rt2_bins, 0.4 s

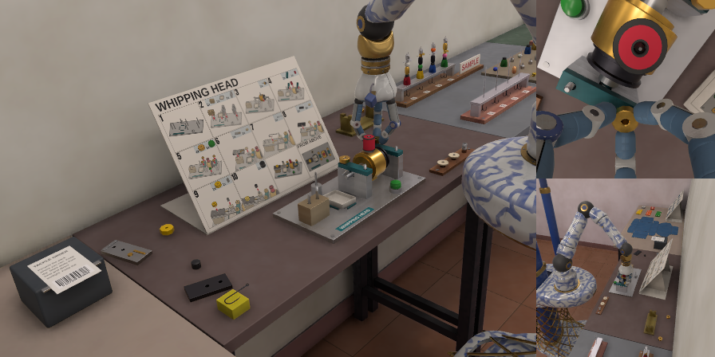R 415 117 93, 0 1 -100, 100 -2 0, 17, tips 0 -17 146, 15 8 146, -13 8 146. Base. Camera -256 1056 581, 66 -60 -45, -70 -71 -9

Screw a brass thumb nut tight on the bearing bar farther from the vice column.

0 128 128 127 128 128 116 252 128 129 127 128 128 128 128 128 128 128 128 128
